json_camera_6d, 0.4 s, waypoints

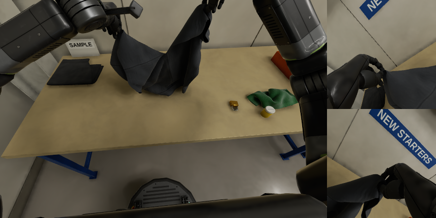R 148 -330 458, -4 20 98, -9 -98 19, 0, tips 21 53 120, 20 69 125, 3 54 126, -13 57 121, -27 59 110. L -161 -264 471, -4 19 98, 9 98 -19, 0, tips 17 -62 117, 22 -74 125, 5 -39 121, -12 -57 122, -28 -59 109. Base. Head -5 52. Camera 586, 0 -59 -81
{"right": {"position": [0.148, -0.330, 0.458], "rotation": [-0.996, 0.076, -0.057, -0.085, -0.978, 0.192], "gripper": 0.000, "thumb": [0.021, 0.053, 0.120], "index": [0.020, 0.069, 0.125], "middle": [0.003, 0.054, 0.126], "ring": [-0.013, 0.057, 0.121], "little": [-0.027, 0.059, 0.110]}, "left": {"position": [-0.161, -0.264, 0.471], "rotation": [0.995, -0.076, 0.057, 0.086, 0.978, -0.188], "gripper": 0.000, "thumb": [0.017, -0.062, 0.117], "index": [0.022, -0.074, 0.125], "middle": [0.005, -0.039, 0.121], "ring": [-0.012, -0.057, 0.122], "little": [-0.028, -0.059, 0.109]}, "base": [0.000, 0.000, 0.000], "head": [-0.086, 0.909]}

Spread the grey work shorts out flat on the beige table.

{"right": {"position": [0.146, -0.354, 0.431], "rotation": [-0.995, 0.079, -0.054, -0.083, -0.993, 0.086], "gripper": 0.000, "thumb": [0.020, 0.074, 0.107], "index": [0.020, 0.056, 0.121], "middle": [0.005, 0.042, 0.120], "ring": [-0.013, 0.057, 0.121], "little": [-0.027, 0.059, 0.110]}, "left": {"position": [-0.206, -0.309, 0.424], "rotation": [0.995, -0.076, 0.057, 0.081, 0.993, -0.091], "gripper": 0.000, "thumb": [0.019, -0.075, 0.107], "index": [0.021, -0.058, 0.121], "middle": [0.005, -0.038, 0.120], "ring": [-0.012, -0.057, 0.122], "little": [-0.028, -0.058, 0.109]}, "base": [0.000, 0.000, 0.000], "head": [-0.084, 0.907]}
